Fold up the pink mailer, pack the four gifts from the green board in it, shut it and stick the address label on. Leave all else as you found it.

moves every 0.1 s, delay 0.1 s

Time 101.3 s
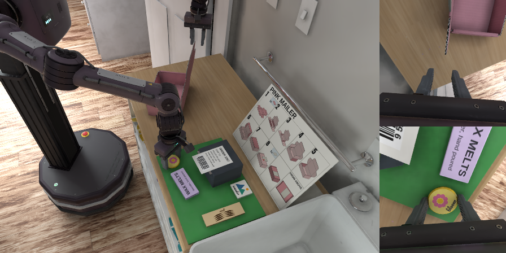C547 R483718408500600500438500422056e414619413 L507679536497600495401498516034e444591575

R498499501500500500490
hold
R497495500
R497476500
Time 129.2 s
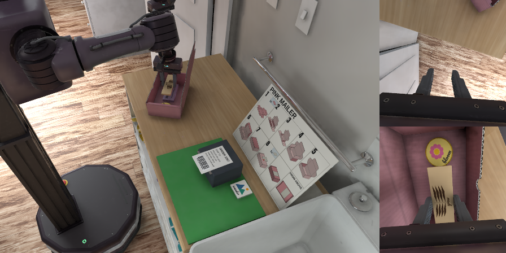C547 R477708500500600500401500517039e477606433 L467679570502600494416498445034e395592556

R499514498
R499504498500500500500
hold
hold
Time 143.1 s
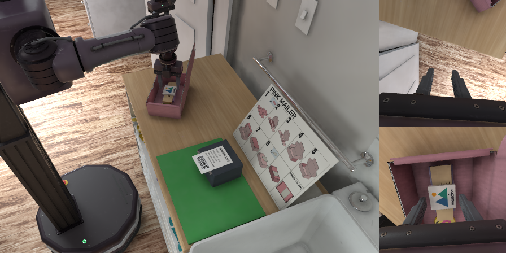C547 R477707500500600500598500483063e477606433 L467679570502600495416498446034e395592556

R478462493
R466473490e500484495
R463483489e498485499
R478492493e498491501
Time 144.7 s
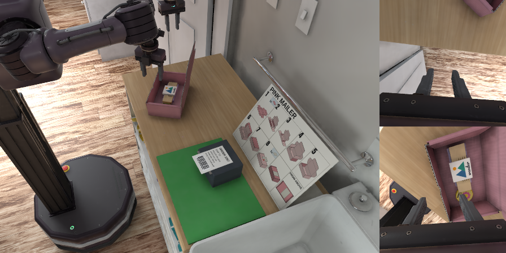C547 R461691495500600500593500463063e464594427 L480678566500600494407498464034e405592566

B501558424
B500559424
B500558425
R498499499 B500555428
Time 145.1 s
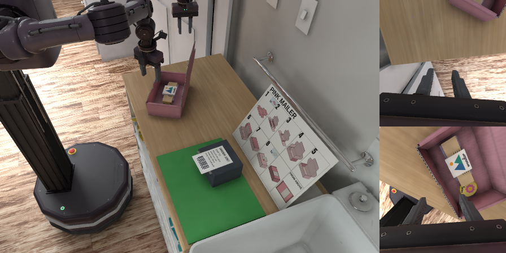C547 R459691494500600500582500442063e446594427 L495679559499600494401498486034e421592576

B500551433
B500546440
B500539449
B499532459
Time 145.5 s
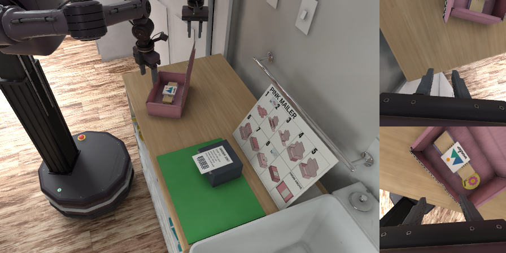C547 R457691494500600500569500427063e431594430 L505679550498600495400498506034e437592581

B499523470
B499514481
hold
hold
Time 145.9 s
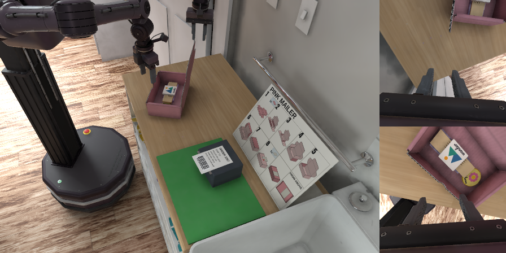C547 R456691494500600500563500422063e424594433 L509679546498600495401498514034e445592583

hold
hold
hold
hold
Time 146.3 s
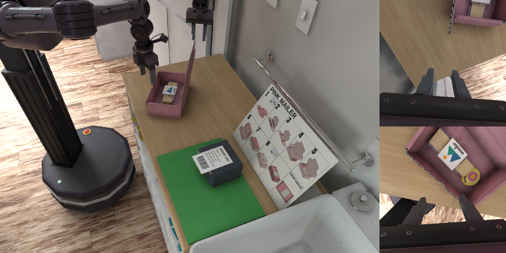C547 R456691493500600500563500422063e424594433 L508678546498600495401498514034e445592583

hold
hold
R499499495500499500467
R503495476500493500500
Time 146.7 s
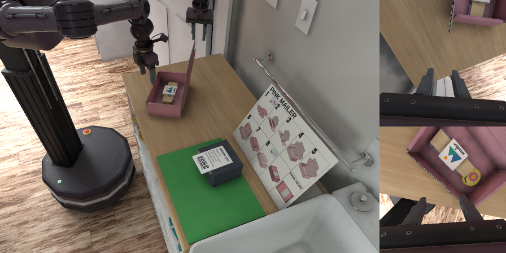C547 R456691494500600500563500422063e424594433 L508679546498600495401498514034e445592583

R508491456500487500500
R509490446501485500500
R509490445500484500500
R509491446500484500500
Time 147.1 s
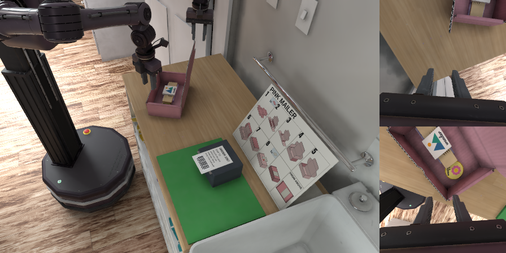C547 R460688475500600500577500436031e418591422 L508679546498600495401498514034e445592583

R510490447500484500500 L498499499
R515489449500483500500 L496500493
R521489454500482500500e493491495 L494500485500501500500
R533491468501483500500e505494510 L494500481500502500500
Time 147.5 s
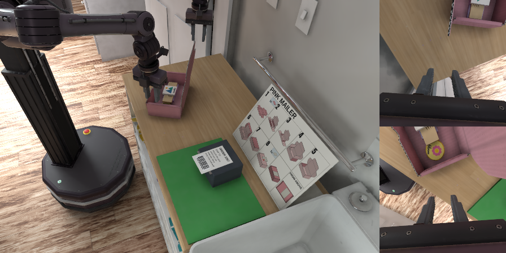C547 R466683452500600501590500457030e410587411 L508679543498600495401498514034e445592583

R543491483503485500500e517499524 L495500481
R548492495503486500500 L495501481500501500500e502497483
R547492500503488499500 L495501483500501500500e501496484
R528495502501493499500 L495500490
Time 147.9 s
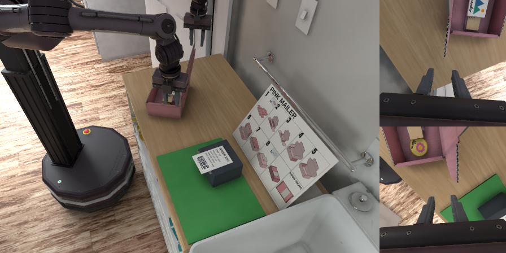C547 R485680445499600505598502479030e415585419 L506679535497600495401498517034e446591578

hold
R498499500 L497498500
hold
R498499500500500500500
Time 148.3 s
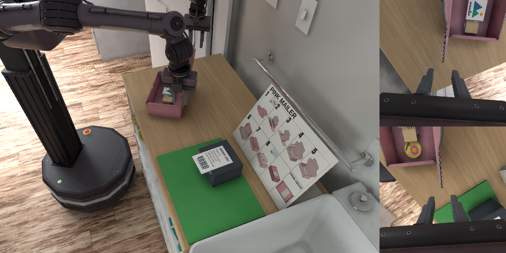C547 R490679445499600505598502483030e419587426 L505679533497600495401498517034e445590577

R499500500
hold
hold
hold
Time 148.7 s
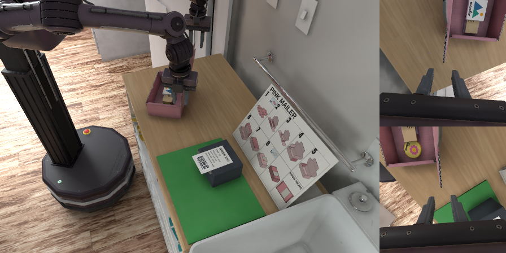C547 R490679445499600505598502483030e419587426 L505679533497600495401498517034e446590576

R497499501 L498498501
R497499501 L498498501
hold
L498499500
R498499500
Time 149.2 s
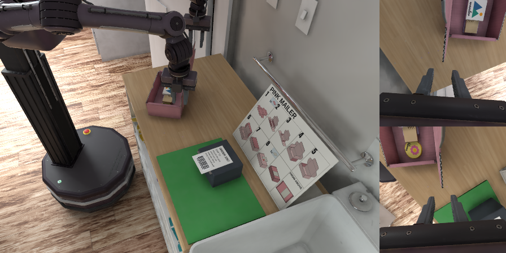C547 R490679445499600505598502483030e419587426 L505679533497600495401498517034e445590577

hold
R499500506500500500496 L497500495500500500492
R501501517 L495502485
R503503525500499500500 L493503477
R503503527500499500506 L493504475
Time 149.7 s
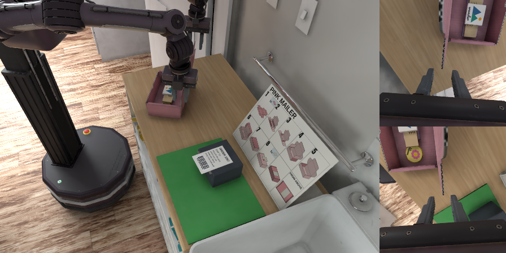C547 R491680450499600505599502483029e420587428 L504680529497600495401498517030e446591575

R499502521 L492502481
R493500511 L490500492
R491498504 L490498500
hold
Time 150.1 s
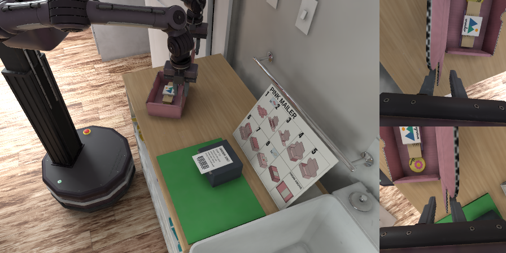C547 R490681458499600505599502484026e422588432 L501681522497600495401498517026e446591571

hold
hold
hold
hold
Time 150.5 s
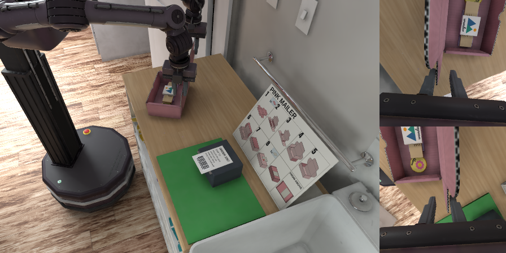C547 R490680458499600505599502484026e421587431 L501680522497600495401498517026e446591572

hold
R498499500500500499474 L498499500500500499474
hold
hold
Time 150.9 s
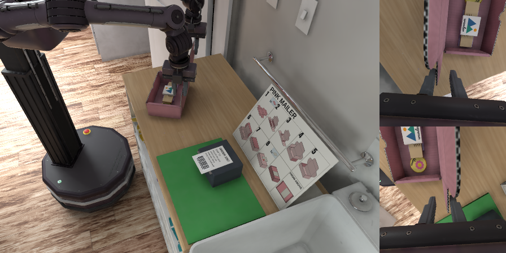C547 R490680458499600505599501484026e421587430 L501680522498600495401499517026e446591573

hold
hold
hold
hold
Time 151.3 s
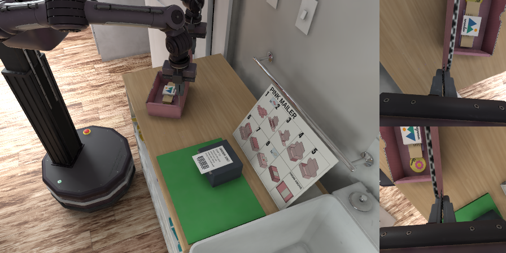C547 R490680458500600505599501484002e421587430 L501680522498600495401499517002e446591573

hold
R497499500500501500500 L498500501500498500500
R495500500500509500500 L496500501500491500500
R493500501500517500500 L493500501500483500500
R490500502500523499500 L490500501500477499500
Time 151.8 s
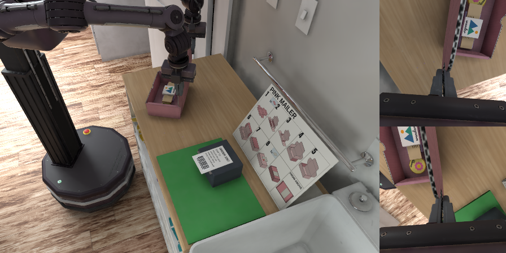C547 R489680458500600505597501475002e421587429 L500680522498600495400499507002e446591573

R488500503500526497500 L487500500499474497500
R486501504500527495500 L485501500499473495500
R485501505501528495500 L484501499498473495500
R486501506501528495500 L485501498497472495500e497498512
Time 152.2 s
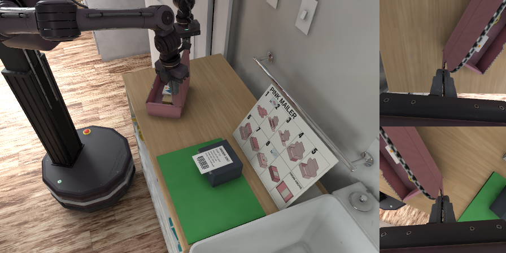C547 R484681459508600503580495440002e417589421 L495681522507600494405505469002e445593582

R487502507502528494500 L486502498497472495500e497497510
R487502508502528493500 L486503497496473494500e498503510
R488503508503527492500 L485503496495472493500
R488504509504527492500 L485504496494472493500
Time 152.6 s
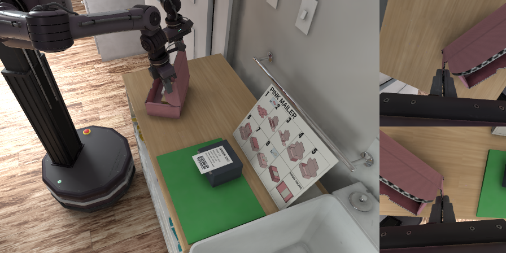C547 R479682463520598500547491412002e414591415 L489682521518598494426509433002e444593588

R488504509504527491500 L486504495493473493500
R489504509505526491500 L487504495492474493500
R490505509506524491500 L488505495492476492500
R491507509506522489500 L489507495491478491500
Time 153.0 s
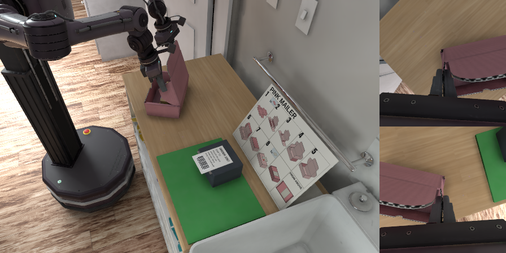C547 R475683467532595496509493401002e412595411 L483683519532595493460507409002e443596591

R491507508506520487500e501506500 L489507495490480489500
R490508507505516486500e502507501 L489508496491484487500
R490510505503511484500 L489510498492489486500
R490512503501506483500 L490512500494494484500
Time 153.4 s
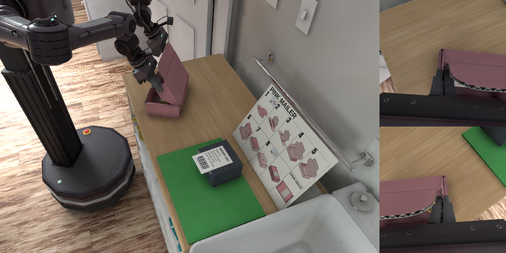C547 R471687470550586492481502402002e413598411 L479687517550586492486499401002e444601592

R490514502498502482500 L490513501496498482500
R490515501496499482500 L491514502498501481500
R491515501495497483500 L492515502500503481500
R492515500494497483500 L493515502500503482500
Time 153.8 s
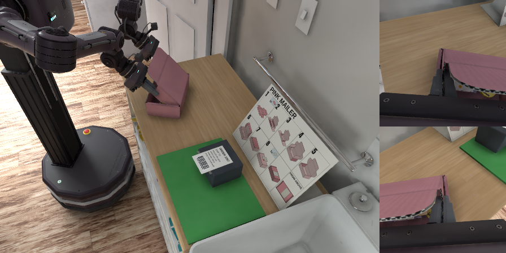C547 R468693470572568488480504402002e414605412 L475693517572568488487497401002e444607591

R493514500494497485500 L493514502500503484500
R495508500497498491500 L496508502501502491500
R498503500499499498500
hold
